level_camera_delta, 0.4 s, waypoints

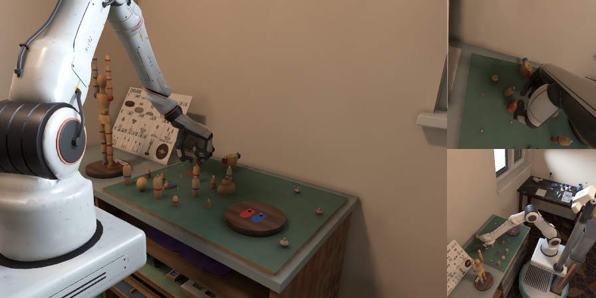R -88 380 1082, 0 100 0, 95 0 30, 3, tips 25 49 154, 26 84 157, 9 62 106, -14 57 94, -30 55 85. Base. Camera 435, 1 29 96, 100 -4 0

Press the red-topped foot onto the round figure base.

R501523494500500500501t500500500i500500500m500500501r500500500l500500500 B500500500
